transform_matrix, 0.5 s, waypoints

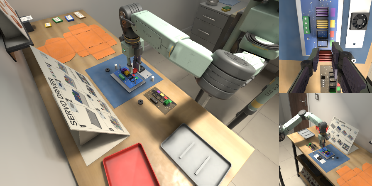R 577 -333 103, -1 1 -100, -100 -7 1, 24. Base. Camera 870 101 564, -38 -50 -78, -80 60 1
matrix: 0.074 -0.997 -0.008 0.577 -0.997 -0.074 0.006 -0.333 -0.007 0.008 -1.000 0.103; gripper: 0.024
base: 0.000 0.000 0.000

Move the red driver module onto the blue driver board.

matrix: 0.074 -0.997 -0.001 0.584 -0.997 -0.074 0.002 -0.363 -0.002 0.001 -1.000 0.069; gripper: 0.018
